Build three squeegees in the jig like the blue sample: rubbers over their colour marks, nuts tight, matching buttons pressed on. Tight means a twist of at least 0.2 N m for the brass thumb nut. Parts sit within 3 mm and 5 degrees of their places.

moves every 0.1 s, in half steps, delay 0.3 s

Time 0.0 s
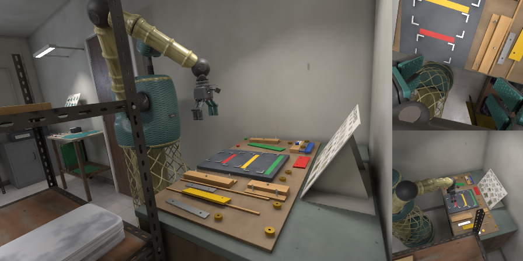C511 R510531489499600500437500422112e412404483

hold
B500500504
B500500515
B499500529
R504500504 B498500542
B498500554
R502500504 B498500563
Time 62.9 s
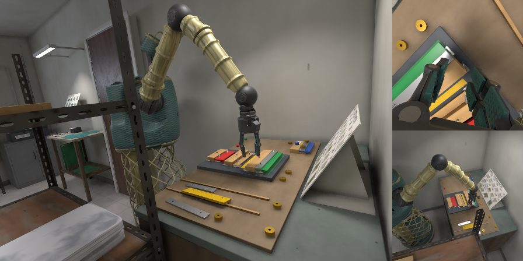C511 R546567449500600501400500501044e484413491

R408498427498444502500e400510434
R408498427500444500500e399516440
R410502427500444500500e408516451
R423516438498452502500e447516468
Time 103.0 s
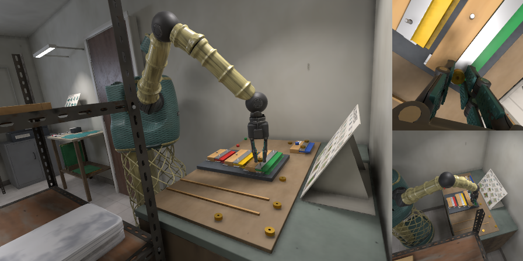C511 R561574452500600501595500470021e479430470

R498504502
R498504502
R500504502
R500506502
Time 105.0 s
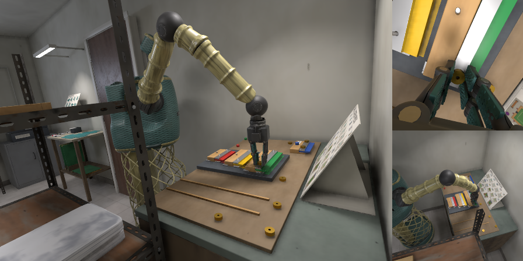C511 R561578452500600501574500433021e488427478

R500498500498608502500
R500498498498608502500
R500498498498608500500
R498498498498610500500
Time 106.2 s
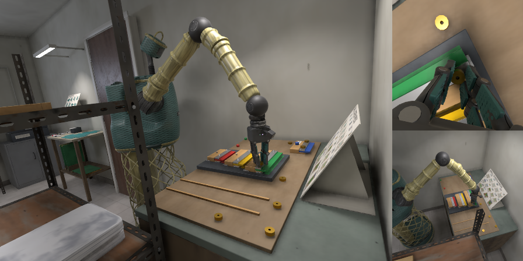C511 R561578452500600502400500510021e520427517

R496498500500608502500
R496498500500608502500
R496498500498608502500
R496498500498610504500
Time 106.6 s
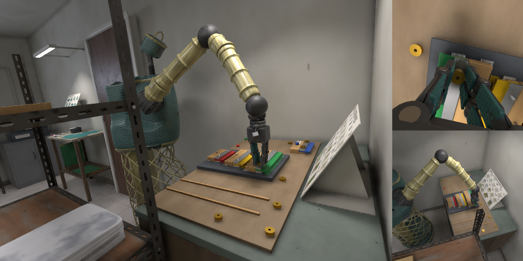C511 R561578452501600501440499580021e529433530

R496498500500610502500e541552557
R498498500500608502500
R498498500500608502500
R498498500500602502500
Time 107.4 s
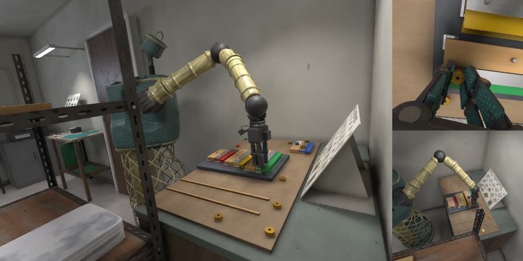C511 R561578452500600501582499557021e543451549

R498498500500492500511
R498498500500454500500e493488489
R498498498500412500500
R500500500500394500500
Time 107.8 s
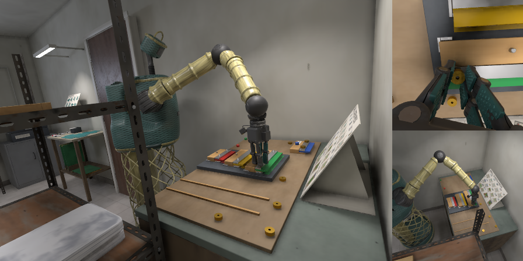C511 R561578452500600501584500555021e543451549

R500500500500392500500
R500500502500392500500e470460456
R500498502500390500500
R500498500500390500500
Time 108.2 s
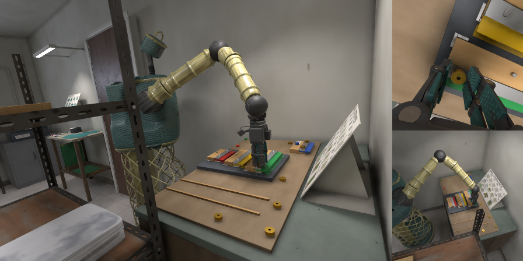C511 R561578452500600501533500594032e538443541

R498498500502392500500
R500498500502392500500e462466445
R500498502500392500500
R500498504500392500500
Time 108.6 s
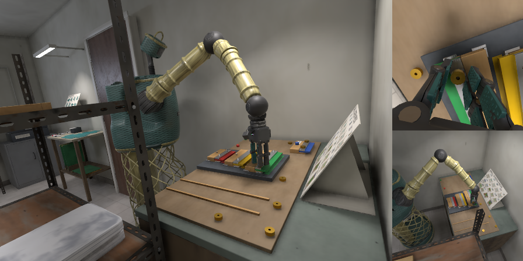C511 R561578452499600500452499588032e530434530

R500500502500392498500
R500500500500392498500
R500500500500392500500
R500498502500392500500
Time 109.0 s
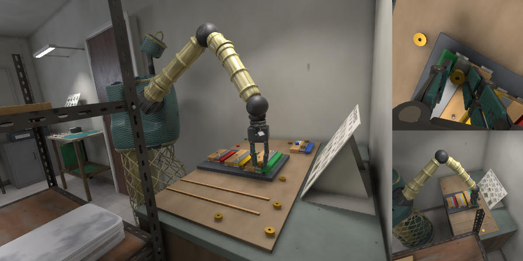C511 R561578452499600501403499524032e520427517

R500498502500392500500
R498498500500392500500
R500498500500392500500
R500500500500392500500
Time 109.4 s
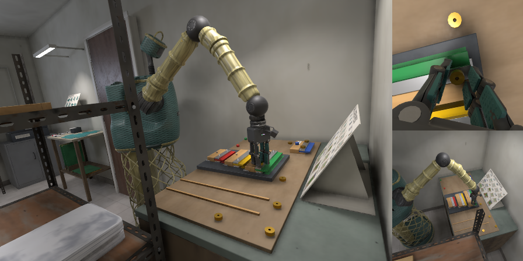C511 R561578452499600500417500444032e509424504

R500500502500392500500
R498500502500392500500
R498498502500392500500
R500498502500392500500
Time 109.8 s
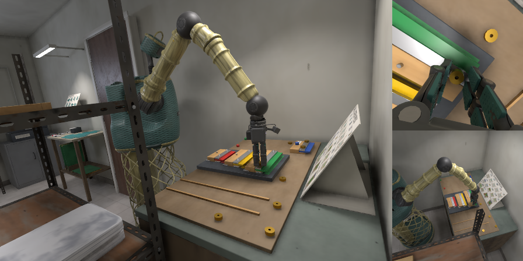C511 R561578452499600500485500401032e499424491

R502498500500392500500
R500500500500392500500
R498500502500400500500
R498498502500438500500
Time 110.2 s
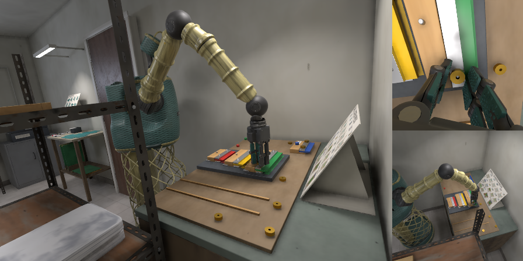C511 R561578452499600500563501423032e488427478

R500498502
hold
hold
hold
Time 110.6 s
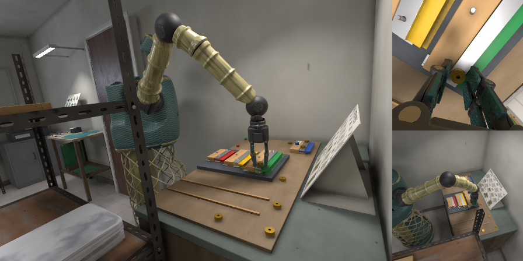C511 R561578452499600500596501471032e481431470

hold
hold
R498498502
hold
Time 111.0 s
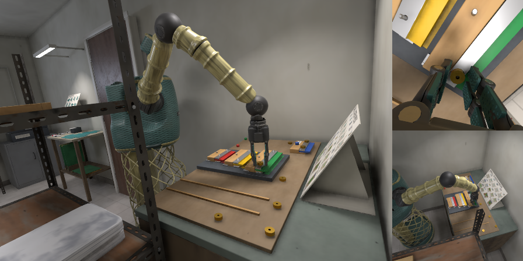C511 R561578452499600500596501470032e481431470

hold
hold
R500500500500544500468
R500500500500592500500
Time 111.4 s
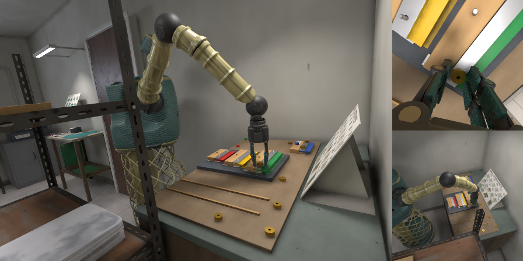C511 R560578452499600500595501470032e481431470

R500498502500608500500
R500496504500608500500
R498496502500608500500
R500496500500608500500
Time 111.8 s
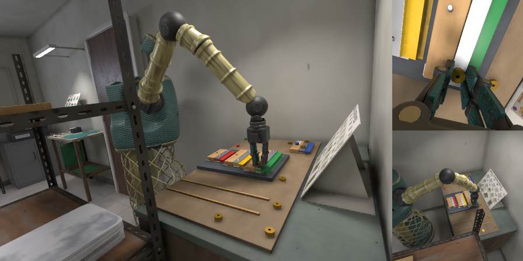C511 R560578452499600500566501425023e488427478

R500496500500608502500
R500496500498608502500
R500496500498608500500
R500496498498608500500
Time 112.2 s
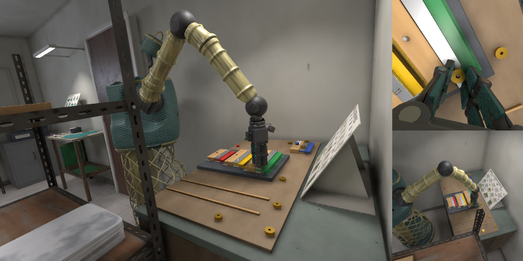C511 R560578452499600502489501401023e499424491

R500496498498610502500
R500498496498610502500
R500498496498608502500
R498498496498608502500
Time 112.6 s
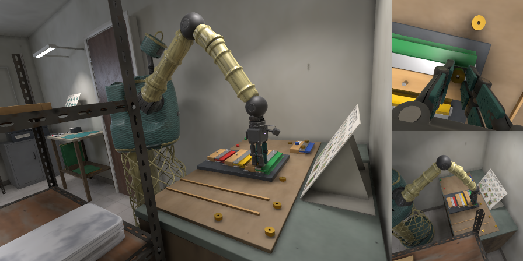C511 R560578453500600502419501442023e509424504

R498498494498608502500
R496498494496608502500
R496498494496608502500
R496498496498608502500
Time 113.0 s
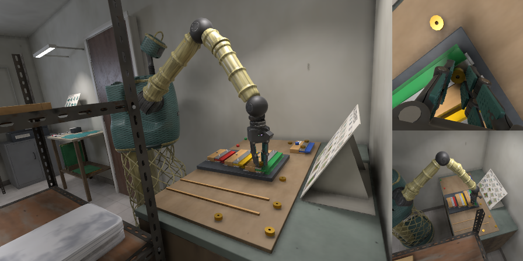C511 R561578453500600502402500520023e520427517

R494498496500610502500e550542570
R494498496498610504500
R494498496498608504500
R494498496498608502500
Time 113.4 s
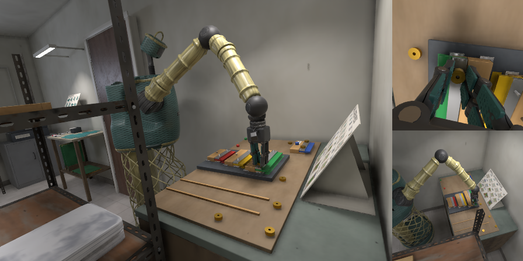C511 R561578452501600502449499586023e530434531

R494498496500608502500
R494498498500608504500
R494498498500608504500
R494498498498602502500e527546540
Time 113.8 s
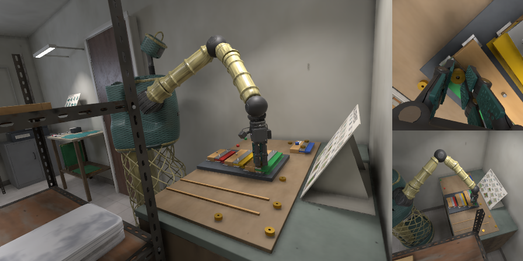C511 R561578452501600501529499596023e538443542

R494498498498564502500
hold
hold
hold
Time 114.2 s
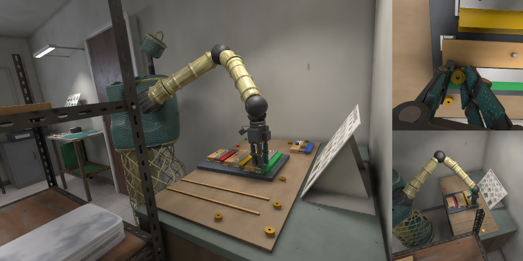C511 R561578452501600501583499555023e543452549

R498498500500500500500
hold
hold
R498498500
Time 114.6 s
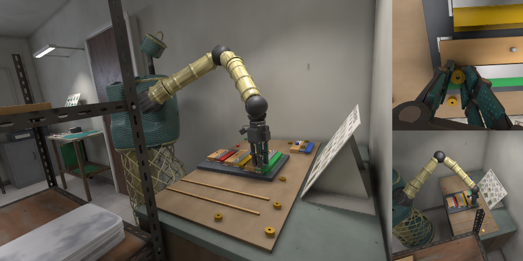C511 R561578452501600501584499554023e544452550

R500498502500500500500
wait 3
R496498500500452502510
R496498498500406502509
R496498498500392500500e475458464
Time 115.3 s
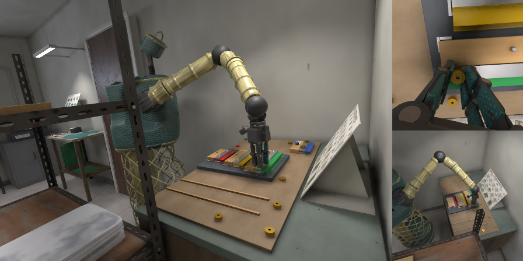C511 R561578452501600501584499554023e544452550

R498498500500390500500
R500498502500390500500
R500498502500392500500e468458452
R498498500500392500500
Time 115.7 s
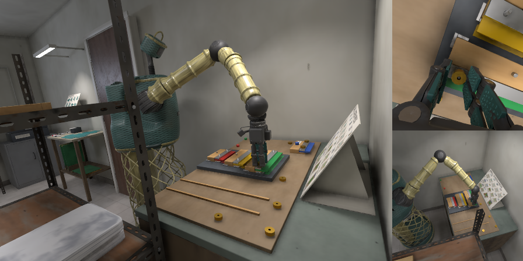C511 R560578452500600501534499594032e538443542

R500500500500392500500e464462447
R500500500502392500500
R500498502502390500500
R500498502500390498500e455470443
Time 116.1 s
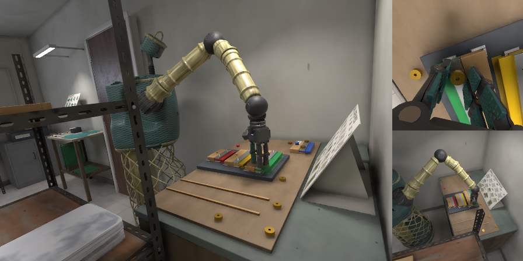C511 R560578452499600500453499588032e530434531

R498498502500392498500
R500498502500392500500
R500498500500392500500
R500500500500392500500
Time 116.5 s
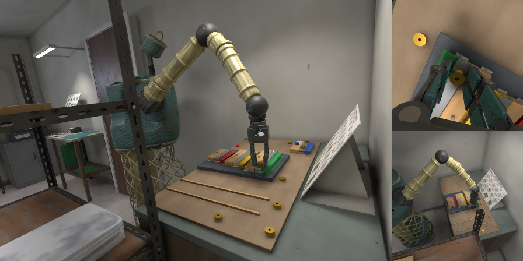C511 R560578452500600501403500524032e520428518

R500500500500392500500
R500498500500392500500
R500498502500392500500
R498500502500394500500
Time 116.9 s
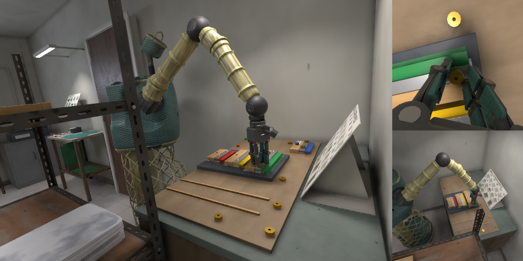C511 R560578452499600500417500444032e510424505

R498500500500394500500
R500498500500392500500
R500498502500392500500
R498500502500392500500
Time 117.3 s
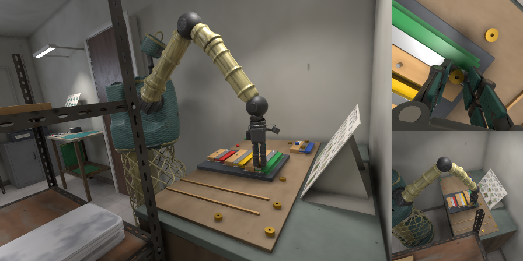C511 R560578452499600500485500401032e499424492

R500500502502392500500
R500498500502392500500
R500500500500400498500
R500500502500438498500
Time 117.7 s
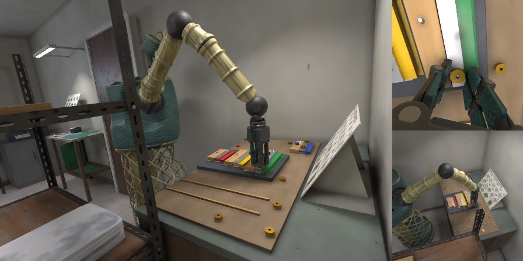C511 R560578452499600500563501422032e488427478

hold
R500496504500498500500
hold
R498500500500508500468
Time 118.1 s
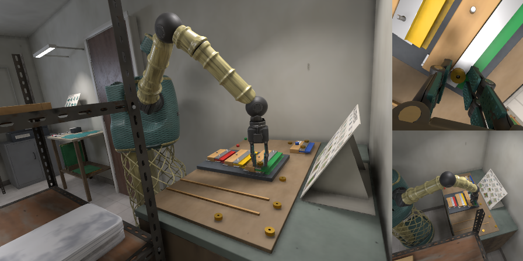C511 R561578452500600500596500471032e481431470

R498500500500546500500
R500500502500588500500
R502498502500606502500
R500498500500610502500
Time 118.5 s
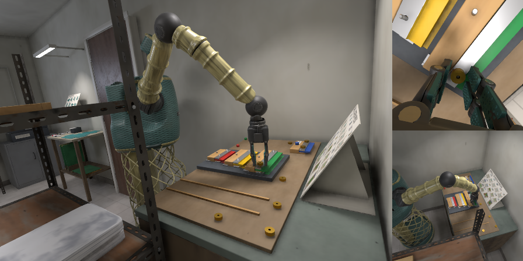C511 R560578452500600501593500464026e483430472

R498498498498610500500
R498498500498608502500
R498498500500608502500
R498498498500608502500
